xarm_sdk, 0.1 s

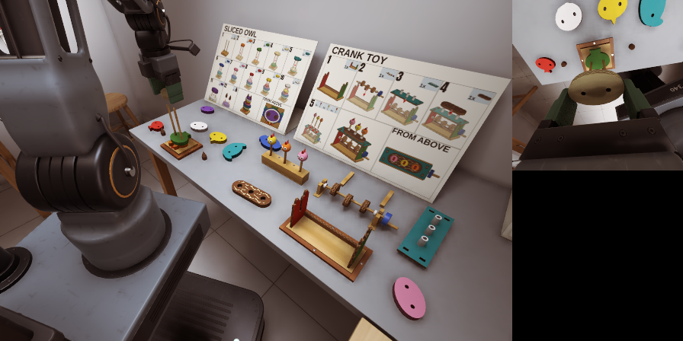R 431 114 936, 0 0 -100, -44 -90 1, 75. Base. Camera -122 -317 1227, 71 23 -67, 29 -96 -2
arm.set_servo_cartesian([430.6, 114.4, 936.0, 179.7, 0.0, -26.3])
arm.set_gripper_position(678)
base.move(0.0, 0.0, 0.0)

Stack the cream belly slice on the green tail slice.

arm.set_servo_cartesian([424.8, 117.0, 928.9, 179.7, 0.0, -26.2])
arm.set_gripper_position(652)
base.move(0.1, 0.0, 0.0)
